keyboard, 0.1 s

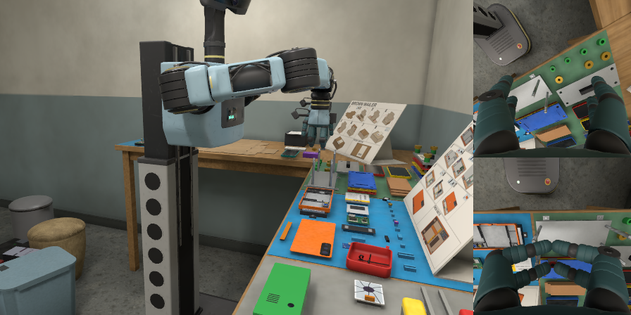R 269 196 1043, 0 100 -1, 34 1 94, 0, tips 19 -7 109, 19 7 108, -19 10 109, -19 -9 109. L 320 167 1247, 0 100 0, 76 0 65, 112, tips 19 66 131, 19 -66 131, -19 -66 131, -19 66 131. Base. Camera 321, 0 21 98, 100 -1 0

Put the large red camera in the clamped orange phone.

R> thumb 0 1 -1 middle 0 -1 -1 ring 0 2 -1
